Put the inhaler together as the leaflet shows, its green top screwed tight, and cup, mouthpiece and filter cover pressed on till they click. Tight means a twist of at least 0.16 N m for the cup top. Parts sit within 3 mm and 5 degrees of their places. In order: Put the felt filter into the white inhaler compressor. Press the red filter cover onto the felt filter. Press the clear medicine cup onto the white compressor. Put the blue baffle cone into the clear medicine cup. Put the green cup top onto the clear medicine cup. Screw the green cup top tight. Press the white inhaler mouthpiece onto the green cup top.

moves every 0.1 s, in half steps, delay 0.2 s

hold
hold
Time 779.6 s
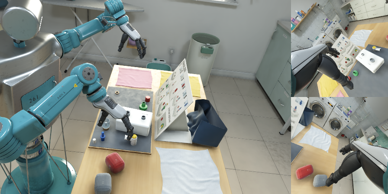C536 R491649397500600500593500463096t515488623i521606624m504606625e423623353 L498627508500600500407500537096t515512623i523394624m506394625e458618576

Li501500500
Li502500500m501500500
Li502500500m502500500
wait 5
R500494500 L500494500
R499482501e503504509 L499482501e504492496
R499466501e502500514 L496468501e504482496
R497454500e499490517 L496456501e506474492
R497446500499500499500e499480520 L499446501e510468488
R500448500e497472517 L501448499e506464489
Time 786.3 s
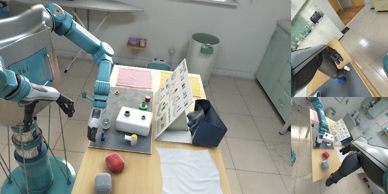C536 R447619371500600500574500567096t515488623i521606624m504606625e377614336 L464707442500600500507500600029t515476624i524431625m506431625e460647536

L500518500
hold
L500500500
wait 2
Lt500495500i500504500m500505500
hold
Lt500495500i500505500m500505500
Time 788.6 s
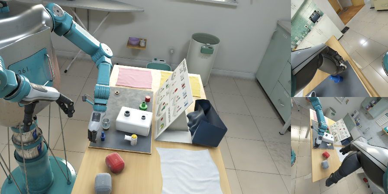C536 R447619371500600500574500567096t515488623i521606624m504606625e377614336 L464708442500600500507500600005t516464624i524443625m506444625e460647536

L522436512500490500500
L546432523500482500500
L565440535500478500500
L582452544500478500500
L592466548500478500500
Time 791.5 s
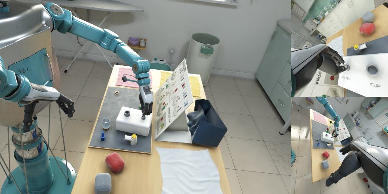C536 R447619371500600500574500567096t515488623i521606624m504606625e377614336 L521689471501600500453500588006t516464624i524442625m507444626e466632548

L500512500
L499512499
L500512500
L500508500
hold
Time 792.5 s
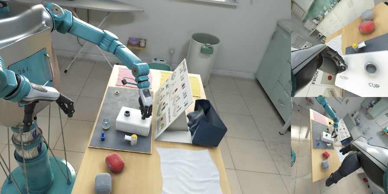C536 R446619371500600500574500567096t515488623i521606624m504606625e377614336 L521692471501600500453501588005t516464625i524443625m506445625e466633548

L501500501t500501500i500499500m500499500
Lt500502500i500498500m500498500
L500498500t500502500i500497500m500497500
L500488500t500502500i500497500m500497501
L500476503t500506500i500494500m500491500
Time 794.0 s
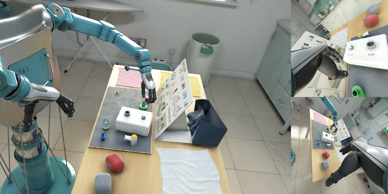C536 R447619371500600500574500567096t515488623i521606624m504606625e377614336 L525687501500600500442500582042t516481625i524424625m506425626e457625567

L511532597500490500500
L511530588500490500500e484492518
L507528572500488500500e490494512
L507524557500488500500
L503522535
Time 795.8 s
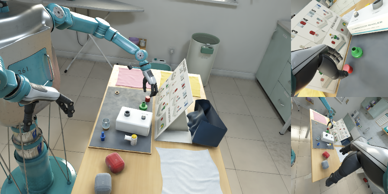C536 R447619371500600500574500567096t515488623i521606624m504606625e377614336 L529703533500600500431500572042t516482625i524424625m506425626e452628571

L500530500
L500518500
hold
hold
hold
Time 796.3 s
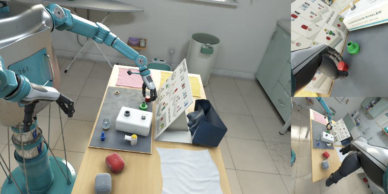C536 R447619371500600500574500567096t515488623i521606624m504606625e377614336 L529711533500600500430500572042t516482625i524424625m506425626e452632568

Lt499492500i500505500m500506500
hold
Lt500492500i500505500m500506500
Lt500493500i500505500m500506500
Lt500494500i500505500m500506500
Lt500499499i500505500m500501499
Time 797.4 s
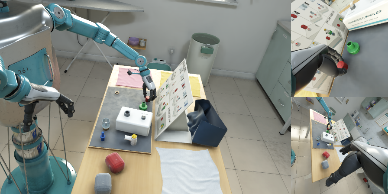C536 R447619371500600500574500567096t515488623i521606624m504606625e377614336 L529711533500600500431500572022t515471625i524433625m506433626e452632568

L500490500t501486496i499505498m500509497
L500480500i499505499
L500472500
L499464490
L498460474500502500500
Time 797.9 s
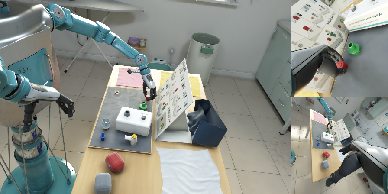C536 R447619371500600500574500567096t515488623i521606624m504606625e377614336 L529707533500600500431500572022t515471624i524434625m507433626e452629570

L495458450500504500500
L491458429500508500500
L489460412499510501500
L488462405499512501500
L488462402500512500500e525498477
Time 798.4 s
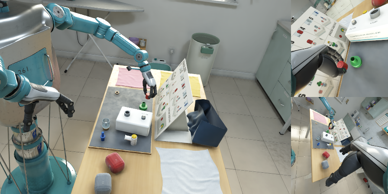C536 R447619371500600500574500567096t515488623i521606624m504606625e377614336 L527696519500600500434500575022t515471624i524434625m507433626e453625571

L488464402499512499500e528500471
L489462401499512499500
L488464402499512501500
L488466405500510500500
L488470408500510500500
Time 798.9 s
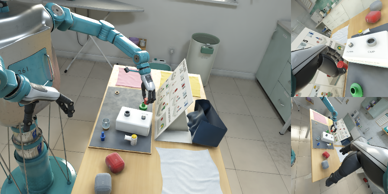C536 R447619371500600500574500567096t515488623i521606624m504606625e377614336 L524686493500600500443500582022t515471624i524434625m507433626e460626562

L490478416500512500500
L491490429500512500500
L493506449500510500500
L497516473500506500500
L499516490499504499500
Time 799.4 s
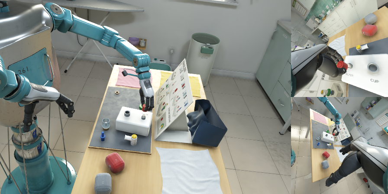C536 R447619371500600500574500567096t515488623i521606624m504606625e377614336 L521682472500600500451500587022t515471624i524434625m507433626e466629550

hold
L500504500500500500500
hold
L500500500
hold
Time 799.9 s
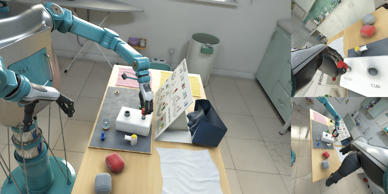C536 R447619371500600500574500567096t515488623i521606624m504606625e377614336 L521685471500600500453500588022t515471624i524434625m507433626e466631549

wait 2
L500502500
L500504503
L497508503
L499510501
L500512500
L500512500
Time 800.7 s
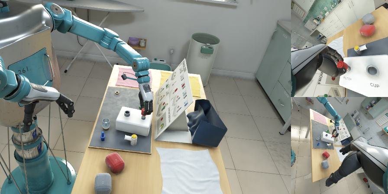C536 R447619371500600500574500567096t515488623i521606624m504606625e377614336 L521686472500600500452500588022t515471624i524434625m507433626e466631549

L500512500
L500512500
L500512500
L500512500
L500512500
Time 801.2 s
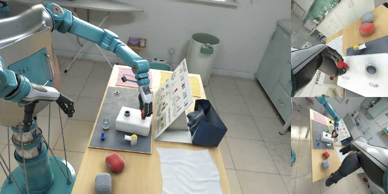C536 R447619371500600500574500567096t515488623i521606624m504606625e377614336 L521689472500600500453500588022t515471624i524434625m507433626e466632549

L500510500
L500510500
L500512500
L500510500
L500506500
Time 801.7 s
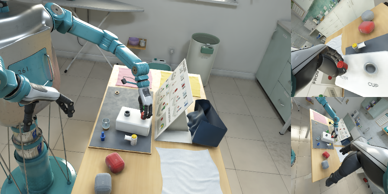C536 R447619371500600500574500567096t515488623i521606624m504606625e377614336 L521692472500600500453500588022t515470624i524434625m507433626e465633548

hold
Lt502484496i499507498m499509497
Lt502482495i499508498m499510497
Lt503479493i498509497m499512496
L499508501t503474491i498512497m499514495
L500512500t503473490
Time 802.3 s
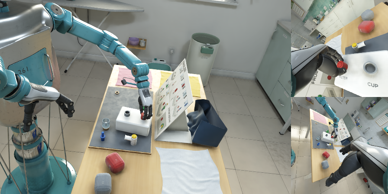C536 R447619371500600500574500567096t515488623i521606624m504606625e377614336 L521693471501600500453501588021t516470625i524434625m506433626e465634548

L499518501
L499522501i498511496
hold
hold
L500512503
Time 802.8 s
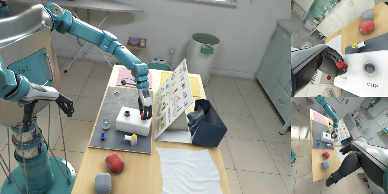C536 R446618371500600500574500567096t515488623i521606624m504606625e377614336 L521693471501600499452501588020t516470625i524435624m505435625e465634548

L500504503
L501500501
L501496501
Lt501473490
L500496500t500478493i499508498m501510496
hold
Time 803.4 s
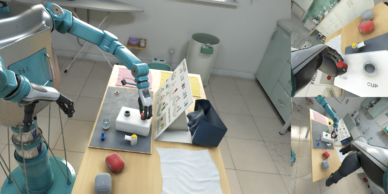C536 R447619371500600500574500567096t515488623i521606624m504606625e377614336 L521693471500600500453500588021t516470625i524434625m506434626e465634548

Lt500476491i499510497m500512495
Lt501473490i498512497m499514495
L500498500t500484495i499507498m500509497
Lt500497500i500501500m501501500
R500500500 Lt500501500i500499500m501499500
L500498500t500501500i500498500m500498500
L500494500t500501500i500498500m500498500
L500484500t500502500i500497500m500498500
L494470500t499509499i500493500m500494499e507482510
L485456498t499514499i499488500m500489499
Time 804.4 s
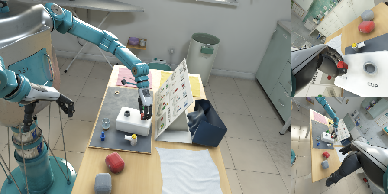C536 R447619371500600500574500567096t515488623i521606624m504606625e377614336 L521692472500600500452500588026t516473625i525432625m506431626e465633548

L465452497t499511499m500491499
L431468493i499496500m500495500
L404490491
L391510489
L390522488
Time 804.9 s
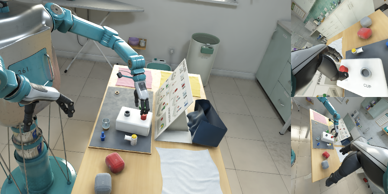C536 R447619371500600500574500567096t515488623i521606624m504606625e377614336 L510682470501600500452501588050t515486624i524420625m506420625e463630556

L390530488500502503500
L400532490
L417530490
L435528492
L458526496
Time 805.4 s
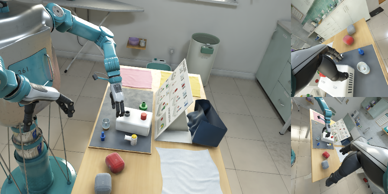C536 R447619371500600500574500567096t515488623i521606624m504606625e377614336 L482689468500600500453500588050t515486624i524421625m506420625e456636560

L479520498
L492510500
hold
hold
hold
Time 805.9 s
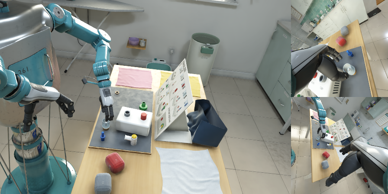C536 R447619371500600500574500567096t515488623i521606624m504606625e377614336 L474693467500600500453500588050t515486624i524421625m506420625e454639561

L501500499e516482499
Le528464498
Le533456497
Le531458495
Le529460492
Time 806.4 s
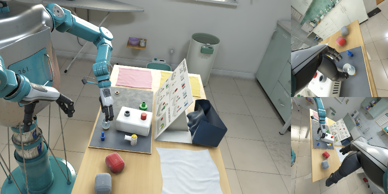C536 R447619371500600500574500567096t515488623i521606624m504606625e377614336 L474694467500600500453500588050t515486624i524421625m506420625e458633560

Le527460491
Le526458490
Le526458487
Le525460485
Le525460482
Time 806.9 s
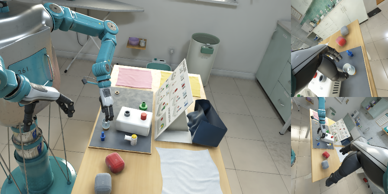C536 R447619371500600500574500567096t515488623i521606624m504606625e377614336 L474694467500600500453500588050t515486624i524421625m506420625e466622558

Le519468485
hold
hold
hold
hold
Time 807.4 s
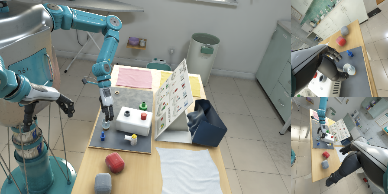C536 R447619371500600500574500567096t515488623i521606624m504606625e377614336 L474693467500600500453500588050t515486624i524421625m506420625e469616555

L500512500
L499526501
L499538501
L500542500500498500500
L500538500
L500530500
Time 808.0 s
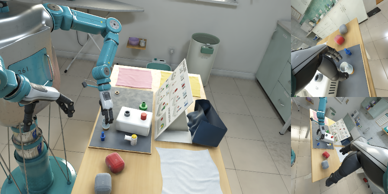C536 R447619371500600500574500567096t515488623i521606624m504606625e377614336 L474701467500600500453500588050t515486624i524421625m506420625e469620554

L500518500
hold
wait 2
Lt500495500i500505500m500505500
hold
Lt500495500i500505500m500505500
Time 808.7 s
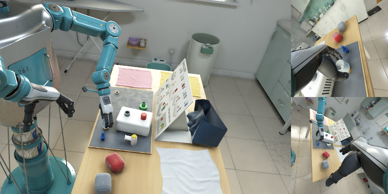C536 R447619371500600500574500567096t515488623i521606624m504606625e377614336 L474705467500600500452500588050t515486624i524421625m506420625e468623553

Lt500496500i500505500m500505500
Lt500497500i500505500m500505500
Lt500497500i500505500m500505500
Lt500497500i500505500m500505500
Lt500501500i500505500m500501500
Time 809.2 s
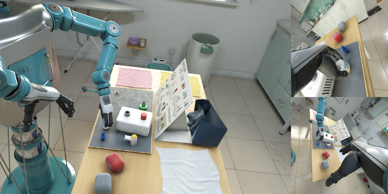C536 R447619371500600500574500567096t515488623i521606624m504606625e377614336 L474705467500600500452500588035t515480624i524430625m506429625e468623553

Lt500497500i500501500m500501500
Lt501488498i499504499m500505498
Lt501479496i499507498m500508497
Lt501479495i499509497m500510496
L500496500t501479495i499511497m499511497
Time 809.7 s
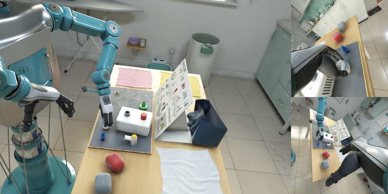C536 R447619371500600500574500567096t515488623i521606624m504606625e377614336 L474705467500600500452500588031t515478624i524432626m506431625e468623553

L500490500i499512497
L501480499
L500472500t502479494i498511497m500511496
L503458500e508468506
L506444500500498500500
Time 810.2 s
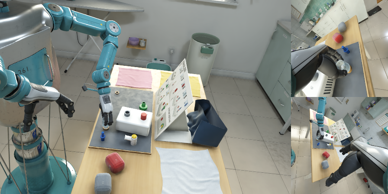C536 R447619371500600500574500567096t515488623i521606624m504606625e377614336 L474702467500600500452500588030t515478624i524433625m506432625e468621554

L520430506500496500500
L538420514501492501500
L560424520501490501500
L578442525500490500500
L584464528500490500500
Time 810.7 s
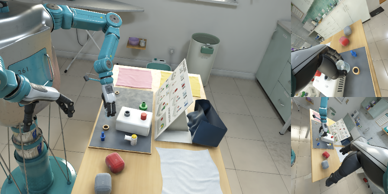C536 R447619371500600500574500567096t515488623i521606624m504606625e377614336 L480685469499600500449500586030t515477624i524433625m506432625e469608559

L577482527500490500500
L559498519500492500500
L536510513501494499500
L517512506501496499500
L507506502
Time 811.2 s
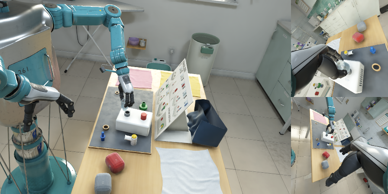C536 R447619371500600500574500567096t515488623i521606624m504606625e377614336 L499679475499600500442499581030t515477624i524433625m506432625e468604561

hold
L500500500
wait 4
L500502500
L499504499
L499508499
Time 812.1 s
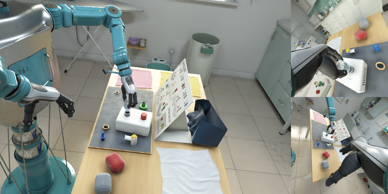C536 R447619371500600500574500567096t515488623i521606624m504606625e377614336 L500680476500600501441499581030t515477624i524433625m506432625e468605560

L499510499e504496493
L500512500e503500494
L501512499
L500512500
L500510500
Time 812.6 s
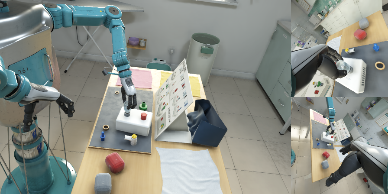C536 R447619371500600500574500567096t515488623i521606624m504606625e377614336 L500682475500600501441499581030t515477624i524433625m506432625e469605559

L500510500
L500512500
L500512500
L500512500
L500510500
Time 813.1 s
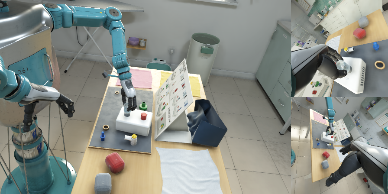C536 R447619371500600500574500567096t515488623i521606624m504606625e377614336 L500685475500600501441499581030t515477624i524433625m506432625e469607559

Lt503479494
hold
hold
L499510501t503475493i498513496m500512495
L499516501t504469490i498516495m500515494
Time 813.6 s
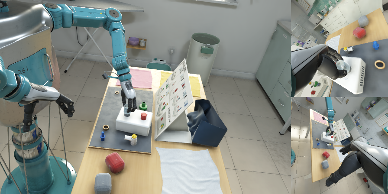C536 R447619371500600500574500567096t515488623i521606624m504606625e377614336 L500686475500600500441500581030t516477624i524433625m506432625e469607558

L499520501t504468489
L499524501
L500528503t503468489
L497532503
hold
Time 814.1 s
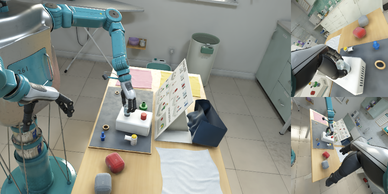C536 R446618371500600500574500567096t515488623i521606624m504606625e377614336 L500687475500600500441500581029t516478624i524434625m507433624e469608558

L497526506
L497514506
L497500506
L496496504
L497494503
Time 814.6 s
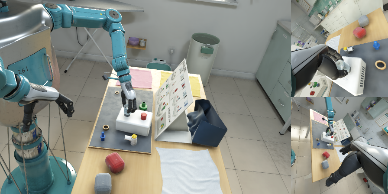C536 R446619371500600500574500567096t515488623i521606624m504606625e377614336 L500687475500600500441500581029t516478624i524434625m507433624e469608558

Lt502468489i498516495m499516494
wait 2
Lt501483496i498508498m500508497
Lt501500500i499500500m501500500
Lt500501500i500499500m500499500
L497494503t500501500i500499500m500499500
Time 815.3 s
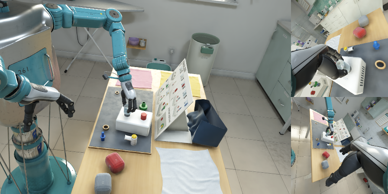C536 R447619371500600500574500567096t515488623i521606624m504606625e377614336 L500687475500600500441500580031t516478624i524432625m507431625e469608559

L497486500t500502500i500499500m500499500
L496476498t500503500i500499500m500499500
L490468493t499507500i500491500m500493500
L481468480500498500500t499507500i499490500m500490499e506486495
L464482462500494500500t499505500e513498479
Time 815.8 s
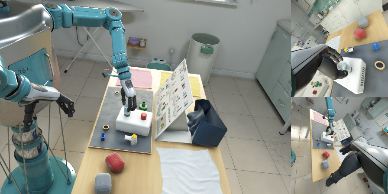C536 R447619371500600500574500567096t515488623i521606624m504606625e377614336 L499682475500600500441499581040t516482624i525428626m507427626e469606559

L451502445500492500500m500497500
L439520434500492500500
L434530430499492501500t500499500
L436534431497492500500t500499500
L441534437499492499500e514544430
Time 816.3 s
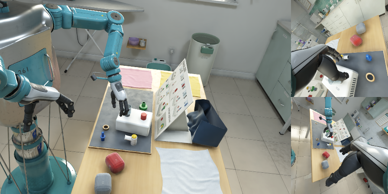C536 R447619371500600500574500567096t515488623i521606624m504606625e378614336 L486683460499600500436499576052t515487624i524420626m507419625e474612549

L451530447500494500500
L462528459500494500500
L474524472500494500500
L485520484
L495512494
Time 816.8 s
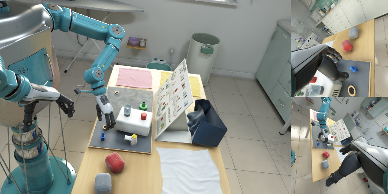C536 R447619371500600500574500567096t515488623i521606624m504606625e377614336 L474691448500600500431500572051t515486624i524420626m507420625e475622534

hold
hold
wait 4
L500512500500498500500t500494500i500506500m500506500
L500526500t500489500i500511500m500511500
L500538500t500488500i500512500m500512500
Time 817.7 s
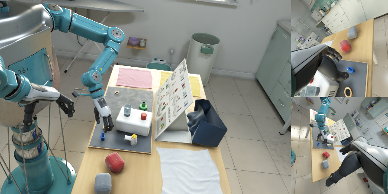C536 R447619371500600500574500567096t515488623i521606624m504606625e377614336 L473693447500600500431500572051t515486624i524420626m507420625e475624533

L500542500t500496499i500503499m499502499
L500538500t501486497i499507498m499507498
L500530500t500498500i500502500m500503500e496512493
L500518500t500496500i500504500m500503500
Lt501487496i499509498m500508498
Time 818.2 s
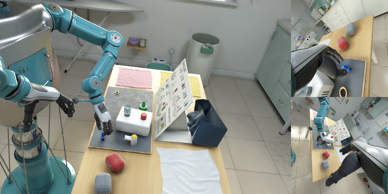C536 R447619371500600500574500567096t515488623i521606624m504606625e377614336 L473703447499600500430500571022t516470623i523433625m506433624e473629531

Lt500499500i500501500m500501500
Lt499506502i501497501m500498501
Lt499510503
hold
Lt500497500i500503500m500502500
